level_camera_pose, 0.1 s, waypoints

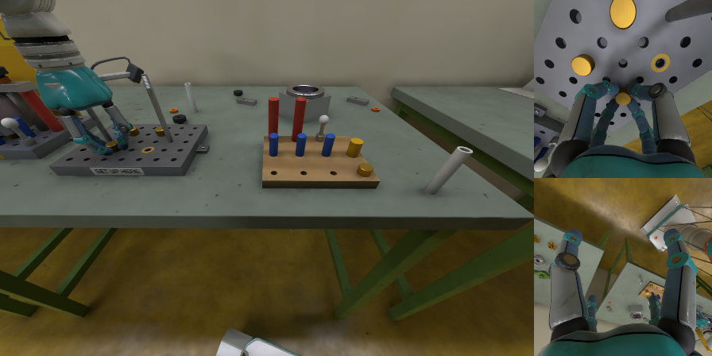R 491 -166 5, 1 100 -1, -95 1 31, 126, tips 0 -73 123, 72 0 123, 0 72 123, -72 0 123. L -294 175 297, 0 100 0, 100 0 -1, 20, tips 0 17 123, 17 0 123, 0 -16 123, -17 0 123. Base. Camera 1029, 0 66 75, 100 0 0
R623458251501600499405501531126t500500500i500500500m500500500r500500500 L426544324500600500600500499020t500500500i500500500m500500500r500500500 B500500500

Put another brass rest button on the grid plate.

R623458251500600500405500531126 L426542324500600500600500499032t500508500i509500500m500491500r490500500 B501500500
